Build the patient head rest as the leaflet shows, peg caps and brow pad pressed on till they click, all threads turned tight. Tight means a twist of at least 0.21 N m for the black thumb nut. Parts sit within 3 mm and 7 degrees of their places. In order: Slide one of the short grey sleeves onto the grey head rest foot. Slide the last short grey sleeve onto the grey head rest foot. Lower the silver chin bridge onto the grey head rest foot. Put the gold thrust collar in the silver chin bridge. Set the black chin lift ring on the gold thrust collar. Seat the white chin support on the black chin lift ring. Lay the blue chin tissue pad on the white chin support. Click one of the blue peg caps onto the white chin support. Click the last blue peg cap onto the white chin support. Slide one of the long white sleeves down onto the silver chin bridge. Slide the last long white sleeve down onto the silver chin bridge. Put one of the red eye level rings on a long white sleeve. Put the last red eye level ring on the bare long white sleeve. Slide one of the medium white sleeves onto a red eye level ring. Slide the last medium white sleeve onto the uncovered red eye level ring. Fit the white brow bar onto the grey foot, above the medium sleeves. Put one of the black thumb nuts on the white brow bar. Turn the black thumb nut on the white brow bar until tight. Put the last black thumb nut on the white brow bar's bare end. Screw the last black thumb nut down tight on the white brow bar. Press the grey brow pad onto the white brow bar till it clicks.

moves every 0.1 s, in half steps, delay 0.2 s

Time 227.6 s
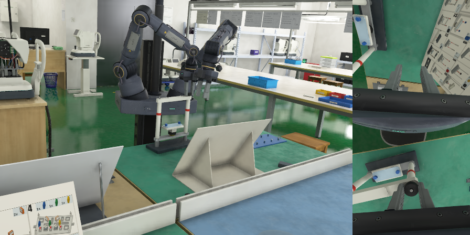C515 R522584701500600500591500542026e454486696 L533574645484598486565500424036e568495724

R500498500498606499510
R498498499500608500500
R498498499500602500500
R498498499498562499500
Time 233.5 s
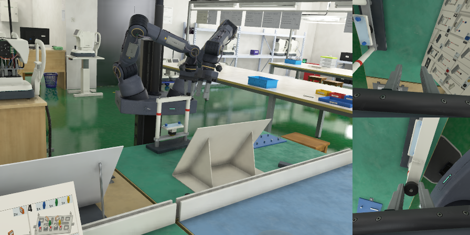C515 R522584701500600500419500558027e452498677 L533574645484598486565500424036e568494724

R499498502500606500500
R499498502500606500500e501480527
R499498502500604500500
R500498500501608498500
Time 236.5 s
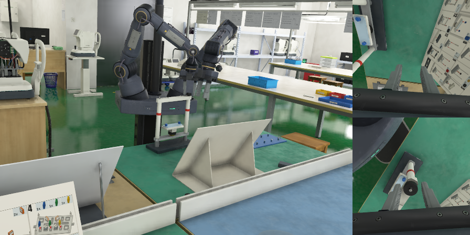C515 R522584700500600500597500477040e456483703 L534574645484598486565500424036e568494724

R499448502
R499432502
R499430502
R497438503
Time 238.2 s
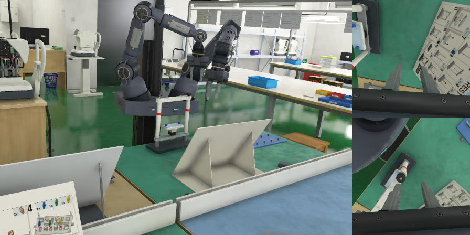C515 R532564701500600500599500488040e458480698 L550574648486598485573500432036e574494730

B513503539
B507501521
hold
hold
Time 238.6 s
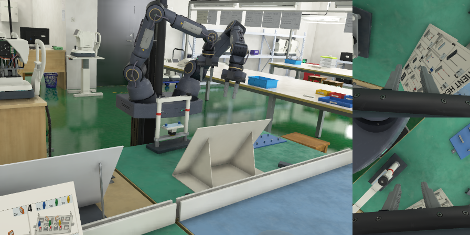C515 R544564704500600500600500504040e471480690 L570574654488598483583500444036e582494740

hold
hold
hold
hold
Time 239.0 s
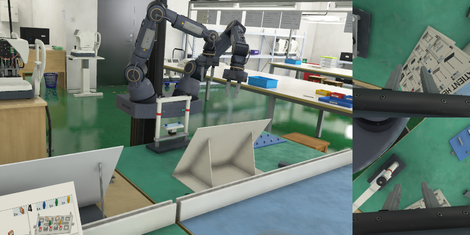C515 R545563705500600500600500505040e472480690 L571574655489598482583500445036e582494740

hold
R491502492500504500506
R484508482503508500500
R471516466506516499500
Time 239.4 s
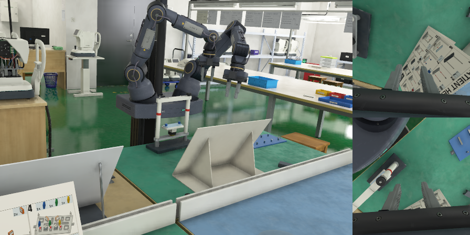C515 R545564705500600500600500505040e472480690 L571574655488598482583500445036e582494740

R458526447508524499500
R449530433511530499500
R444534423513534497500
R444536423513534497500
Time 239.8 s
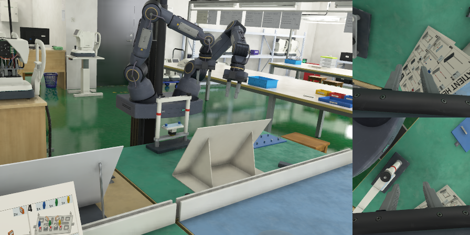C515 R538568695500600505600500490046e467479687 L571574655488598482583500445036e582494740

R445538422513534497500
R449536420511534496500
R450536418509534495500
R453536418509534495500
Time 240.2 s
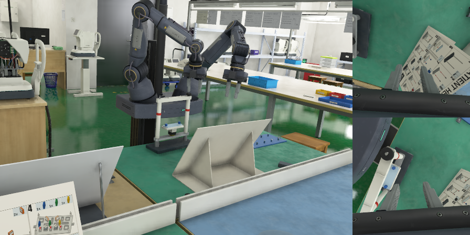C515 R526577678505599514594500465046e457479681 L571574655488598482583500445036e582494740

R454536417509536495500
R456536415511536493500
R457536413509534492500
R461536412506534492500
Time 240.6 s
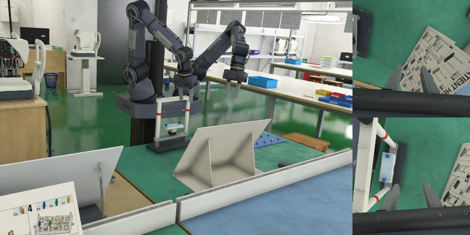C515 R516585660514597520581500441046e451481676 L571574655488598482583500445036e582494740

R464536411506534492500
R468536412508534491500
R471536409506534489500
R472536405506536489500
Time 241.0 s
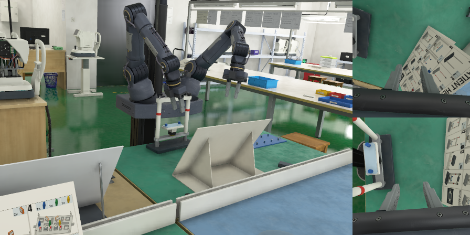C515 R508593640525594521563500422046e449485668 L571574655489598482583500445036e582494740

R476534406506534489500
R479536405504534488500
R485536408502534488500
R491538410502534488500
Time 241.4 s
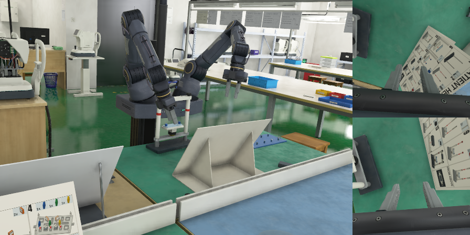C515 R502601619538591517540501408046e447492657 L571574655489598482583500445036e582494740

R495540408502536488500
R499542412500536487500
R504544413500536487500
R508542417500534487500e494562457
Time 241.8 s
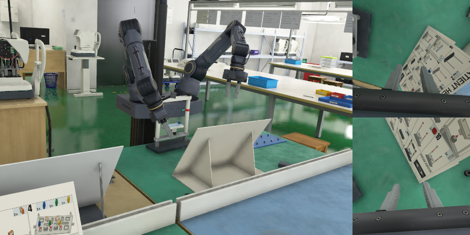C515 R500610598549587507514500401046e446503646 L571574655489598482583500445036e582494740

R513544418497536487500e494566459
R516546420497536487500
R521546424497534487500
R523548424494534488500
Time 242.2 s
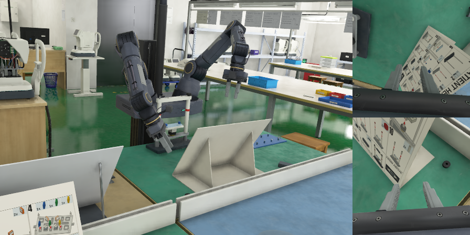C515 R502621579557582493488500401046e445516636 L571574655489598482583500445036e582494740

R528550425494536488500
R530546432494534488500
R529542439495532491500
R526536452494526492500
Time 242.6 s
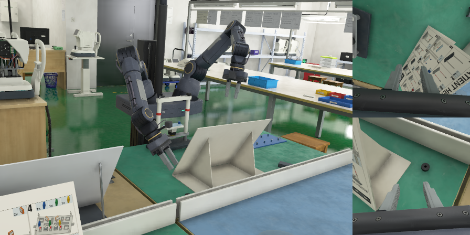C515 R507632562561576476463501407046e447532629 L571574655489598482583500445036e582494740

R523530462495520493500
R516518474495514496500
R513508487497508497500
R508502496498504499500
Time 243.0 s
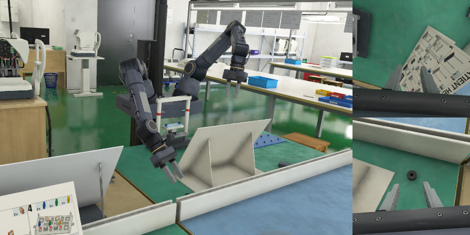C515 R511640551559572463447500415046e451544626 L571574655489598482583500445036e582494741

hold
hold
hold
hold
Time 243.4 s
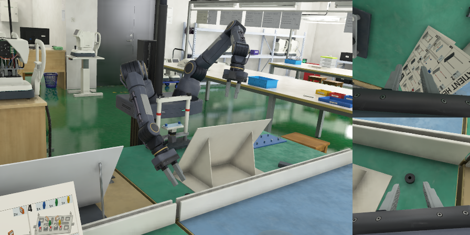C515 R513641550559571461444500417046e453547626 L571574655489598482583500445036e582494741

hold
R502496504
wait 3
R507506498
R516518493
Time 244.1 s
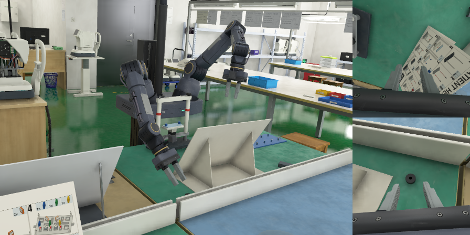C515 R513641550559571461444500417046e453547626 L571574655489598482583500445036e582494740

R529532487
R534538484
R533534485
R523526488
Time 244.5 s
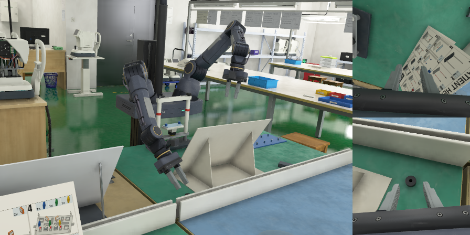C515 R517645548559571461445500417046e457552626 L571574655489598482583500445036e582494740

R515514491
R508508496498500499500
R503502500
hold
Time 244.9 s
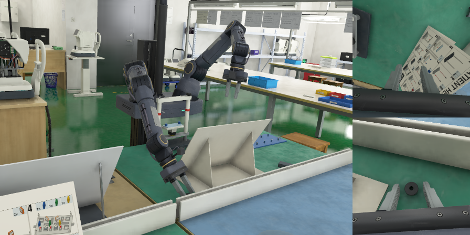C515 R522651545559571461445500417046e464563627 L571574655489598482583500445036e582494741

hold
R500498503500500500460
R500498503500500500460
R500498503500500500460
hold
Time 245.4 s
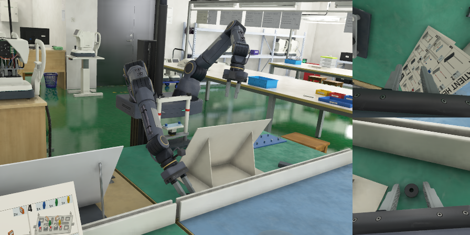C515 R523652544559571461445500417046e464564627 L571574655489598482583500445036e582494741

hold
R497498503500500500465
hold
hold
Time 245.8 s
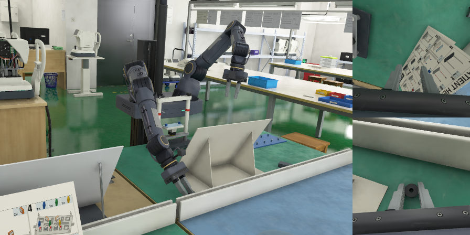C515 R523652544559571461445500417025e465565627 L571574655489598482583500445036e582494741

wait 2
R500482503 L506506502501504498523
R499462504 L516514500503510497500
R494438511500496500500 L530524498505516497500
R486426520500488500500 L541536497508524494500
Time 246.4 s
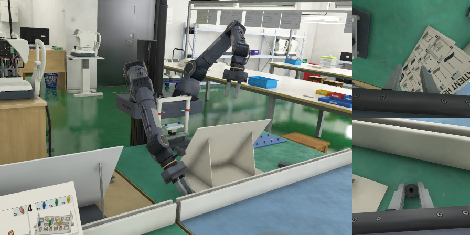C515 R523651545559571461445500417025e464563627 L572575655489598483583500444036e582495740

R475430537500478500500 L549546496509530492500
R464442553500470500500 L553548494510532490500
R461450564501464498500 L556550494509534489500
R459456567501462498500 L556550494507534488500
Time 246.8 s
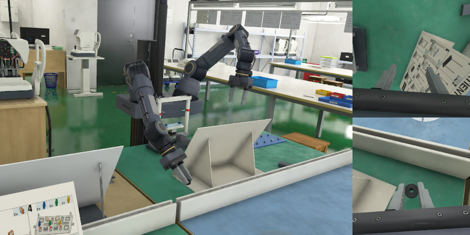C515 R520637549562571466452500412025e458548627 L580582653491599490572500431059e586501734

R460460568502462501500 L555550493507532488500
R462460569502462501500 L555548493507532488500
R460460571500462500500 L558550493506532487500
R462458572501462498500 L559548491504534485500
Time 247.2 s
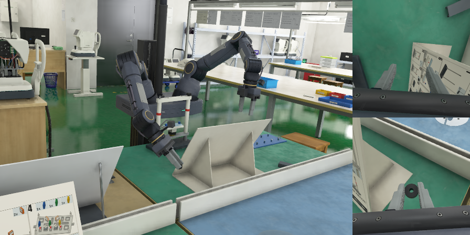C515 R511627562569571483477500403025e447536628 L592593651497600499552500415059e590509727

R462456575503462500500 L559548491504534485500
R464456576502462501500 L558548493504532485500
R465454577500462500500 L558550493501532486500
R468452580500462500500 L557548490501534486500
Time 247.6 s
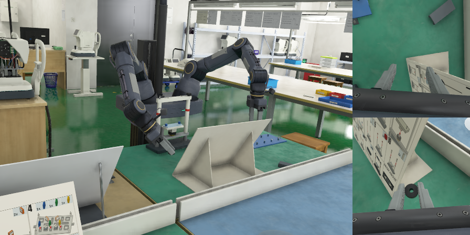C515 R503618578571571503504500400025e439526632 L605605649507600503529500404059e592518721

R470450584500462500500 L557548490500534484500
R471448587502462501500 L559548488499534486500
R474446589503462500500 L559548488499532486500
R478444590503462500500 L556548489497532485500
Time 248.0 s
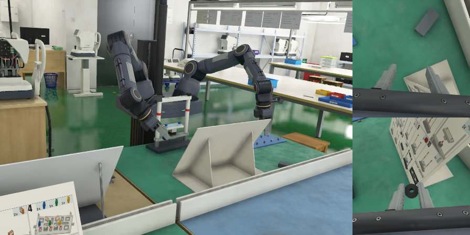C515 R496608594567571521531499405025e435516638 L618616646518598501503500400059e594526717

R480444592500462500500 L556548489497532485500
R482444591500462500500 L557546487496532486500
R484446590502460501500 L557546487496532486500
R487452582502462501500 L550542489494530488500
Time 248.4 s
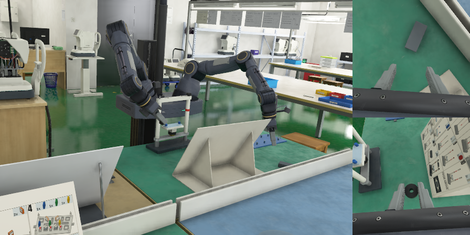C515 R491597613559571539556499417025e432505646 L630627644528596494479500402059e597535715

R489456576502462501500 L542536490493526489500
R489458574500462500500 L532526492495520491500
R492462571501462498500 L522518495497514495500
R493464566503464500500 L513510497497508497500
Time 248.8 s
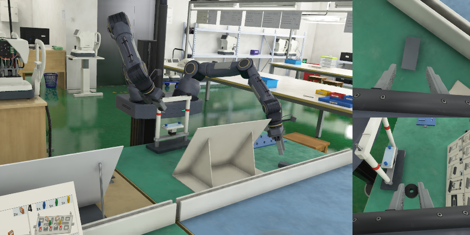C515 R489586631545571554577500436025e432496654 L641636641534593484457500410059e599544715

R492468561502464501500
R493470556500464500500e500488513
R494472555500464500500 Le502504504
R495476550500466500500 L499498502
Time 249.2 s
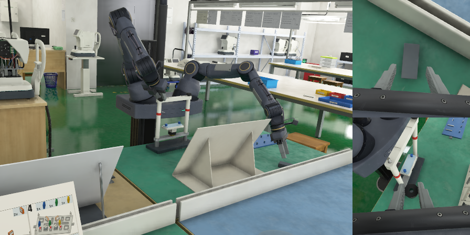C515 R487578646528571565592500460025e433491660 L645639639535592480451500413059e600547716

R499480543500468500500
R498484532500476500500
R498488522500484500500
R499494514500490500500
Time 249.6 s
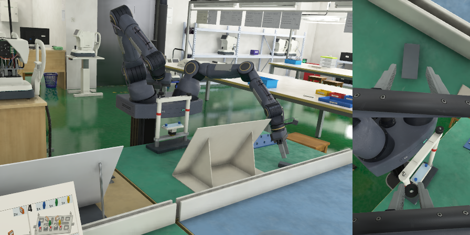C515 R486573656511571570599500485025e434489663 L645639640535592480451500413059e601548716

hold
R499498504
hold
hold
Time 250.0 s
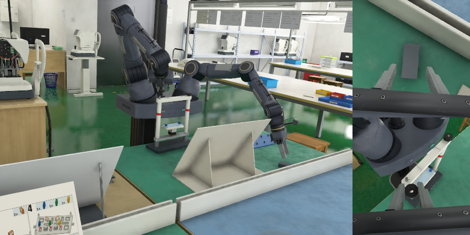C515 R486572659505571570600500494025e434489663 L645639639535592480451500413059e601548716

hold
hold
L500498503
R497500500
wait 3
